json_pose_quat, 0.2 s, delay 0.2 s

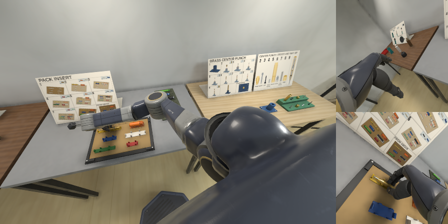R 635 -19 34, 0 1 -100, 89 -46 0, 8, tips 15 35 124, 24 58 125, 6 58 125, -10 43 56, -22 42 51. L 484 427 254, 33 18 -93, -82 -43 -37, 96, tips 15 12 123, 21 -106 124, 4 -106 125, -13 -107 122, -28 -104 102. Base. Head -40 48. Camera 95 -50 626, 51 -43 -74, -64 -77 0
{"right": {"position": [0.635, -0.019, 0.034], "rotation": [0.002, -0.855, -0.518, -0.001], "gripper": 0.008, "thumb": [0.015, 0.035, 0.124], "index": [0.024, 0.058, 0.125], "middle": [0.006, 0.058, 0.125], "ring": [-0.010, 0.043, 0.056], "little": [-0.022, 0.042, 0.051]}, "left": {"position": [0.484, 0.427, 0.254], "rotation": [0.163, -0.841, 0.506, -0.097], "gripper": 0.096, "thumb": [0.015, 0.012, 0.123], "index": [0.021, -0.106, 0.124], "middle": [0.004, -0.106, 0.125], "ring": [-0.013, -0.107, 0.122], "little": [-0.028, -0.104, 0.102]}, "base": [0.000, 0.000, 0.000], "head": [-0.697, 0.837]}

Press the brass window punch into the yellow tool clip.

{"right": {"position": [0.635, -0.019, 0.027], "gripper": 0.000, "thumb": [0.017, 0.058, 0.114], "index": [0.021, 0.044, 0.120], "middle": [0.005, 0.046, 0.119], "little": [-0.022, 0.042, 0.050]}}
